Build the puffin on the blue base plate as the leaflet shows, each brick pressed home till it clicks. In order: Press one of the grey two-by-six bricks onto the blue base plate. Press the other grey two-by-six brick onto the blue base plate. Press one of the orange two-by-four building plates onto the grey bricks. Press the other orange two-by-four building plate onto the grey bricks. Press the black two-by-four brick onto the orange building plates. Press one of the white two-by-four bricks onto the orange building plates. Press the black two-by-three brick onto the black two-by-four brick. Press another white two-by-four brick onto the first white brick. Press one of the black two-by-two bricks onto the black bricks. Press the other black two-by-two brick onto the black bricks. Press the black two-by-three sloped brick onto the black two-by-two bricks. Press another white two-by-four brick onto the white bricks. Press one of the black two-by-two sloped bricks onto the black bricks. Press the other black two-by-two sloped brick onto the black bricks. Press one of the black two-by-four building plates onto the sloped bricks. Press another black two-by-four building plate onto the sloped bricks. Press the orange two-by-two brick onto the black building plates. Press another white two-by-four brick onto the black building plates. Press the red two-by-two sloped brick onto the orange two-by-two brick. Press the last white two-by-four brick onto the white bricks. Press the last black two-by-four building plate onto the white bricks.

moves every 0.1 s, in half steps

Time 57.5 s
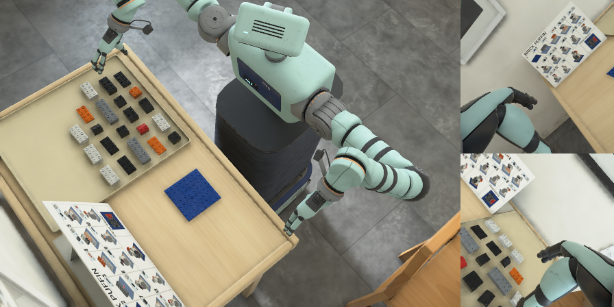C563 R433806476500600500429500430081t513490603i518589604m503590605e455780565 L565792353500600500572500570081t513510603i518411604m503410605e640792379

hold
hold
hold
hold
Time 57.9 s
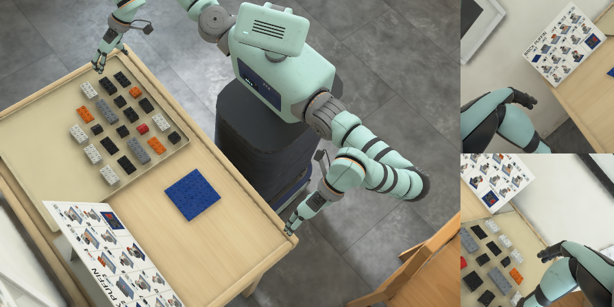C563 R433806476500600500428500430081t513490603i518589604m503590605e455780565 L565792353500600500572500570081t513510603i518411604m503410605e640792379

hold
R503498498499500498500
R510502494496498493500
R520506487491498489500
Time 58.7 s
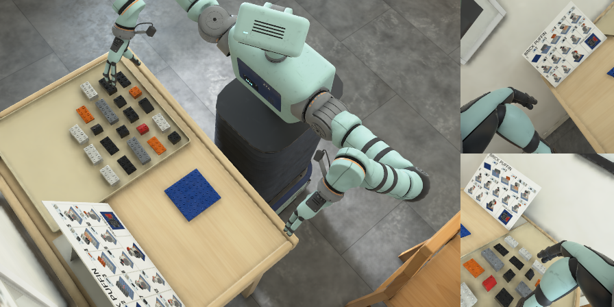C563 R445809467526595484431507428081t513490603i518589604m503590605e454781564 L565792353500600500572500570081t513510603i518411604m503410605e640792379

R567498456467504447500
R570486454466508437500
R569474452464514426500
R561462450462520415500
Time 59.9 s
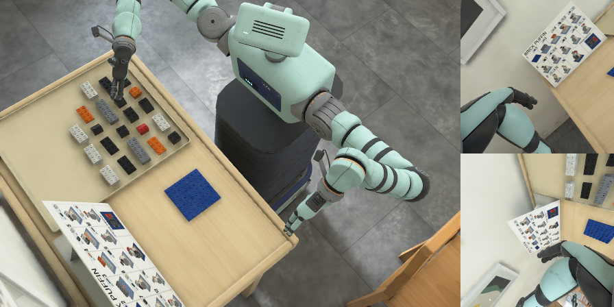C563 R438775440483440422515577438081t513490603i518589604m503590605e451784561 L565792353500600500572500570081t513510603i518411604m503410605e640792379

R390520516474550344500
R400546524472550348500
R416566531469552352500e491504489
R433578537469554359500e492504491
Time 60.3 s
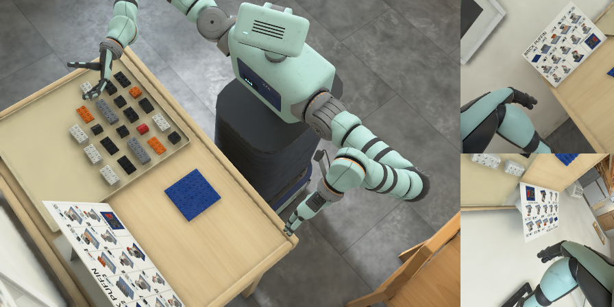C563 R414789446412493452546518413081t513490603i518589604m503590605e449786559 L565792353500600500572500570081t513510603i518411604m503410605e640792379

R453584538470556368500
R472588538471558377500
R489586540474560386500
R503578538477560399500
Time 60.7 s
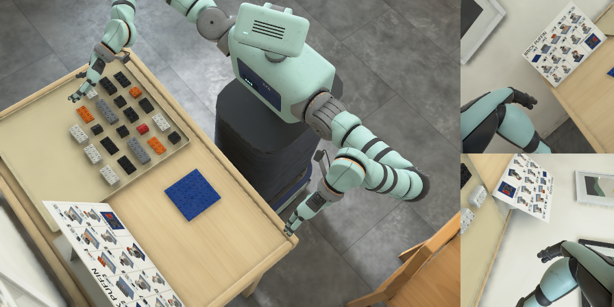C563 R409811455427566484497474404081t513490603i518589604m503590605e447788558 L565792353500600500572500570081t513510603i518411604m503410605e640792379

R513570537483558412500
R520560532488554423500
R525550529489552434500
R526540526493548443500
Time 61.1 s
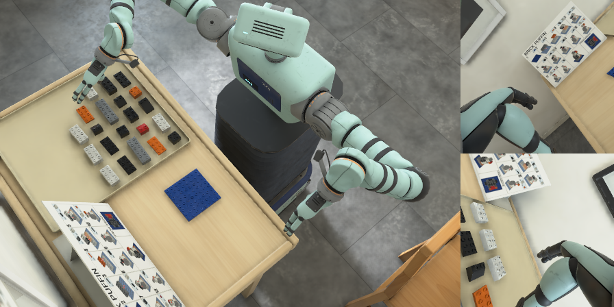C563 R415825462470596498445481419081t513490603i518589604m503590605e446789557 L565792353500600500572500570081t513510603i518411604m503410605e640792379

R524532523495540454500
R522524520497534464500e493512493
R517516516499526472500
R512512511501518478500
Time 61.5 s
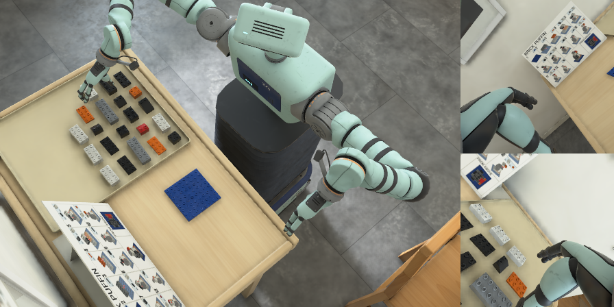C563 R420831466496600500425497434081t513490603i518589604m503590605e445790556 L565792353500600500572500570081t513510603i518411604m503410605e640792379

R509506506500512488500
R505500504500506496500
hold
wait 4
R502496503
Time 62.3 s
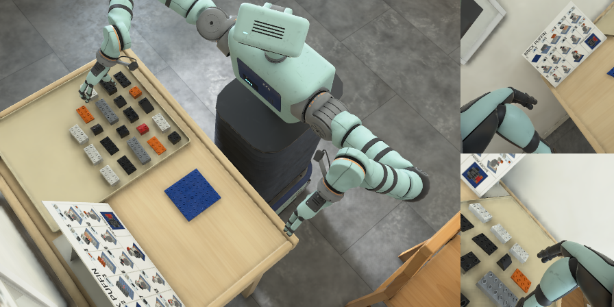C563 R421832466500600500422500438081t513490603i518589604m503590605e445790556 L565792353500600500572500570081t513510603i518411604m503410605e640792379

R502494503
hold
hold
R503514501t500501500i500499500m500499500
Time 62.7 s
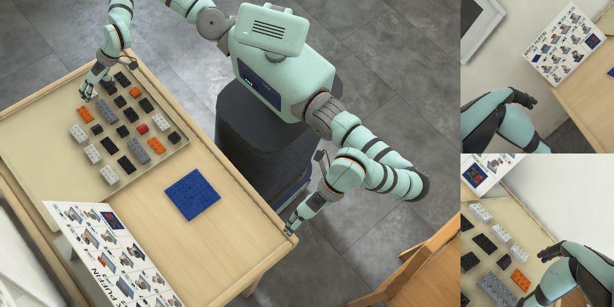C563 R421831466500600500422500438081t513490603i518589604m503590605e445790556 L565792353500600500572500570081t513510603i518411604m503410605e640792379

R503532501t500506501i500494501m500493500
R501550502t500511501i500489501m500488500
R504564502500498500500t500515501i500486501m500488500
R504566502i500489500m500489500
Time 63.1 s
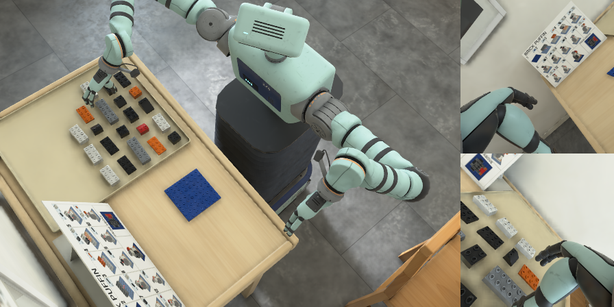C563 R422843466500600500422500437066t513500605i518578606m503579605e444793556 L565792353500600500572500570081t513510603i518411604m503410605e640792379

R501558502t500508500i500495500m500498500
R501542502t500501500i500500499m500499500
R502526503t500505500i500498500m500498500
R503510501t500515499i500490500m500494500
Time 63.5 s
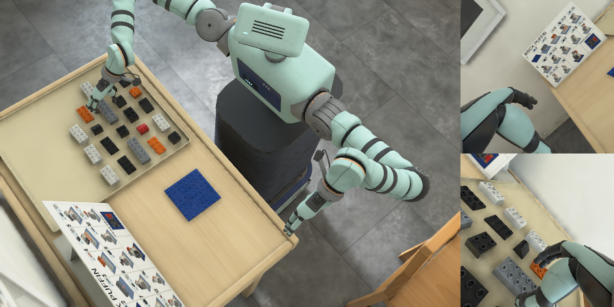C563 R422853466500600500422500437055t513507605i518573605m503575605e443797555 L565792353500600500572500570081t513510603i518411604m503410605e640792379

R503502501t499500500i500499500m500499500
R501498502t500496500m500499500
hold
R501498502t500503500i500496500m500497500
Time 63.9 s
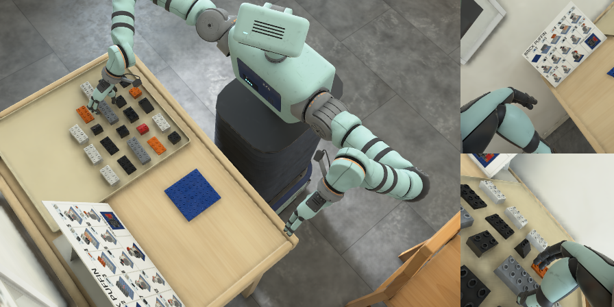C563 R422854466500600500422500437051t513509605i518571605m504572605e443797555 L565792353500600500572500570081t513510603i518411604m503410605e640792379

R501508502t500504500m500495500
R501518502500502500500i500495500m500495500
R501522502t500504500i500495500m500495500
R501522502t500504500i500495500m500495500
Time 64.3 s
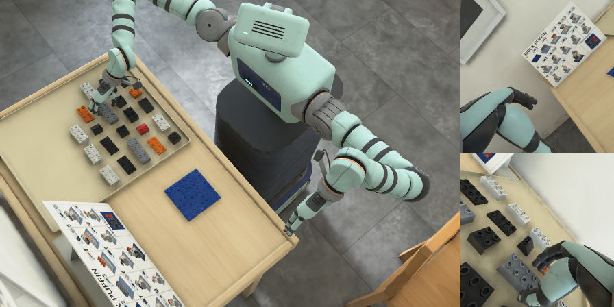C563 R422858466500600500422500438041t513513605i518565605m504567605e443799555 L565792353500600500572500570081t513510603i518411604m503410605e640792379

R501516502t500504500i500495500m500495500
R501506502t500504500i500495500m500495500
R501500502t500504500i500495500m500495500
Rt500505500i500495500m500495500
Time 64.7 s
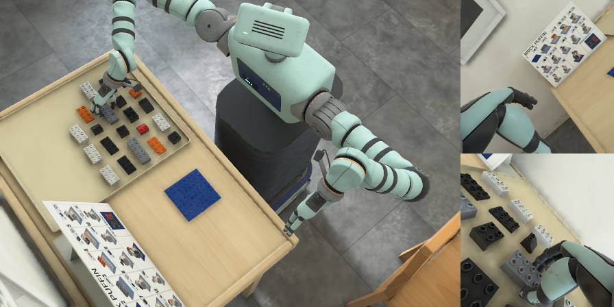C563 R422860466500600500422500438031t513517605i518559605m504560605e442801554 L565792353500600500572500570081t513510603i518411604m503410605e640792379

Rt500500499i500501500m500495500
Rt500502500i500499500m500499500
Rt501509498i500495499m500498499
Rt501516497i500491498m500497499
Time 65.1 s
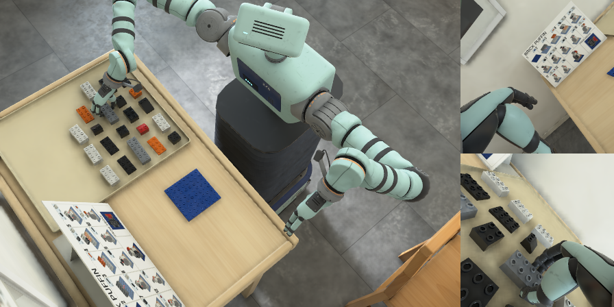C563 R422860466500600500422500438029t513517605i518558605m504559606e442801554 L565792353500600500572500570081t513510603i518411604m503410605e640792379

R501494502t501519495i500489497m500495498
R501482502t501517496
R504468500t501517496i499488497m500493498
R518454487
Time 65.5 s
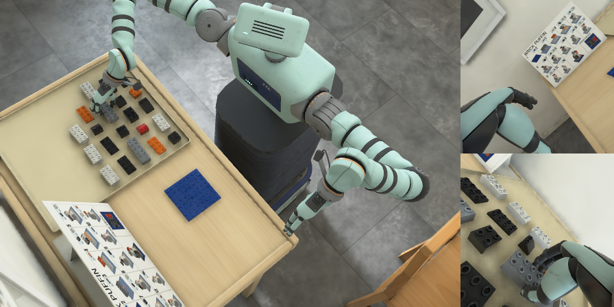C563 R422857466500600500422500438027t513519604i518558605m504559605e443799555 L565792353500600500572500570081t513510603i518411604m503410605e640792379

R534448467
R552464447
R565484434
R570494431
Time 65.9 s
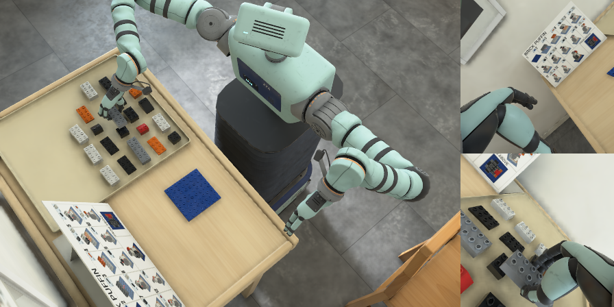C563 R432850455500600500422500438027t513519605i517558605m503558605e437803544 L565792353500600500572500570081t513510603i518411604m503410605e640792379

R570498431500498500500
R570500431
R572500430
R572500430
